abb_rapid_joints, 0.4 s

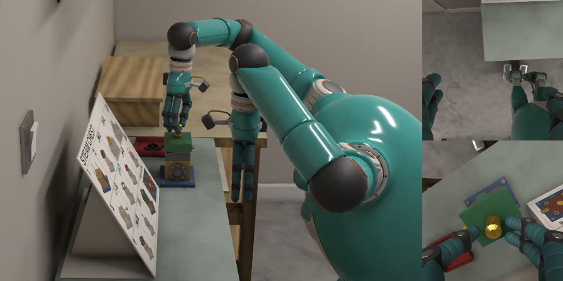R joints 138 70 -81 104 115 -96 -3, 478 -157 154, 1 1 -100, 37 93 1, 32, tips 0 -25 145, 12 24 146, -12 24 147. L joints 143 106 -67 125 -48 113 -30, 316 309 220, 0 -1 -100, 0 -100 1, 126, tips 0 75 145, 12 -74 147, -12 -74 147. Torso joints 352. Camera 350 1574 792, 2 -93 -36, -100 -4 4
T_ROB_R: MoveAbsJ [137.9,70.4,-80.8,104.1,114.7,-96.5,-2.9], vmax, fine, tool0;
T_ROB_R: g_MoveTo 31.6;
T_ROB_R: Set_thumb [0.0,-24.7,145.4];
T_ROB_R: Set_index [11.5,24.2,146.3];
T_ROB_R: Set_middle [-11.5,23.7,147.0];
T_ROB_L: MoveAbsJ [142.5,106.0,-67.2,125.0,-48.4,113.4,-29.7], vmax, fine, tool0;
T_ROB_L: g_MoveTo 126.1;
T_ROB_L: Set_thumb [0.0,75.1,145.4];
T_ROB_L: Set_index [11.5,-74.0,146.6];
T_ROB_L: Set_middle [-11.5,-74.0,146.6];
Set_torso [352.2];

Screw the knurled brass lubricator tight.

T_ROB_R: MoveAbsJ [137.7,65.6,-81.0,98.7,114.5,-97.8,-3.5], vmax, fine, tool0;
T_ROB_R: g_MoveTo 31.5;
T_ROB_R: Set_thumb [0.0,-24.8,145.3];
T_ROB_R: Set_index [11.5,24.4,146.2];
T_ROB_R: Set_middle [-11.5,24.1,146.9];
T_ROB_L: MoveAbsJ [142.5,106.1,-67.2,125.1,-48.4,113.4,-29.8], vmax, fine, tool0;
